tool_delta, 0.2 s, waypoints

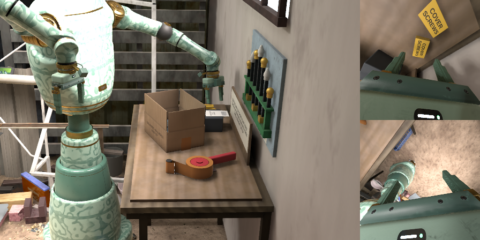R -369 554 1462, 1 100 -1, -44 0 -90, 110. L 201 800 2231, 11 98 -17, 82 0 57, 74. Base. Camera 1693, 1 38 92, 100 -2 0

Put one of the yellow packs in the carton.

R499500500501500500500 L509500544 B500501500
